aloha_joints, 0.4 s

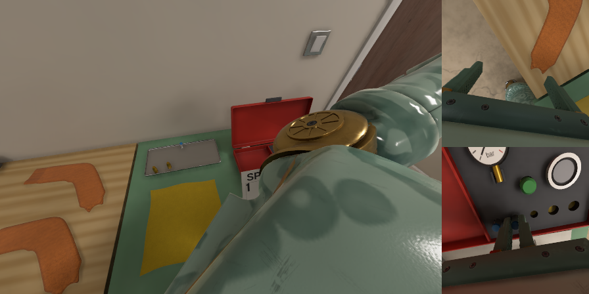R joints 62 132 -120 123 88 -35 44, 34 -540 842, -1 0 -100, -70 -71 0, 12. L joints 67 59 -65 123 98 -109 95, 455 260 949, 26 0 -97, 0 -100 0, 110. Torso joints 325. Base. Head -57 48. Camera 114 -66 1359, 36 -56 -74, -84 -54 0
[1.176, 1.023, -1.135, 2.146, 1.717, -1.899, 1.650, 1.00, 1.084, 2.307, -2.096, 2.151, 1.529, -0.617, 0.768, 0.11, 0.325, 0.000, 0.000, 0.000, -0.996, 0.836]

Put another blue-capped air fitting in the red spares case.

[1.176, 1.024, -1.135, 2.147, 1.717, -1.899, 1.650, 1.00, 1.093, 2.295, -2.112, 2.144, 1.513, -0.609, 0.779, 0.00, 0.325, 0.000, 0.000, 0.000, -0.995, 0.836]
